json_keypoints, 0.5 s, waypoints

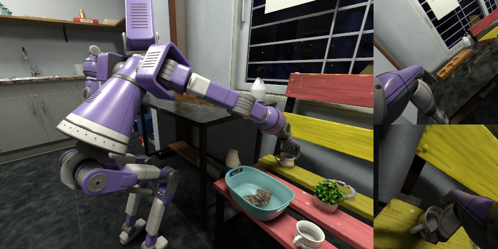R 600 -580 53, 0 0 -100, 87 -50 0, 57, tips 15 10 125, 21 82 125, 4 82 126, -13 77 122. L 319 465 503, 31 -15 -94, -85 40 -35, 88, tips 15 5 125, 21 -98 126, 4 -98 125, -12 -99 122. Base. Camera -372 -688 551, 72 61 -33, 64 -77 -3
{"right": {"points": [599.7, -579.5, 172.8, 566.3, -560.3, 52.8, 633.4, -598.8, 52.9], "thumb": [15.3, 9.8, 124.6], "index": [21.5, 82.0, 125.3], "middle": [4.1, 82.5, 125.6], "ring": [-12.6, 76.6, 121.6]}, "left": {"points": [281.2, 482.5, 615.3, 272.4, 486.2, 483.9, 364.7, 443.2, 521.4], "thumb": [14.8, 5.2, 124.6], "index": [20.6, -98.4, 125.6], "middle": [4.2, -98.1, 125.4], "ring": [-12.4, -99.0, 121.8]}, "base": [0.0, 0.0, 0.000]}

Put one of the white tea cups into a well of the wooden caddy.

{"right": {"points": [549.6, -579.1, 354.8, 522.9, -563.6, 234.7, 577.0, -594.8, 234.9], "thumb": [16.3, 24.8, 123.6], "index": [21.1, 73.8, 124.5], "middle": [3.6, 75.9, 124.7], "ring": [-12.5, 76.0, 121.6]}, "left": {"points": [281.1, 482.6, 615.2, 272.1, 486.3, 483.8, 364.8, 443.2, 521.4], "thumb": [14.9, 5.2, 124.6], "middle": [4.3, -98.9, 125.3], "ring": [-12.3, -99.1, 121.7]}}
